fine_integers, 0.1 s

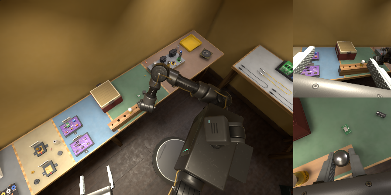R 545 -176 143, 47 -33 -82, -58 -82 0, 27. L 469 378 510, 73 -64 -25, -67 -75 -3, 110. Base. Camera 280 246 1279, 20 -37 -91, -88 -47 1
54485,-17583,14283,27076,-8612,8479,2737,46867,37781,51043,20451,-8044,16036,11000,0,0,0

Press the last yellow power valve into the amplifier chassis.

54533,-19436,17681,27270,-8220,8532,108,46802,37806,51056,20449,-8047,16042,11000,3,0,0
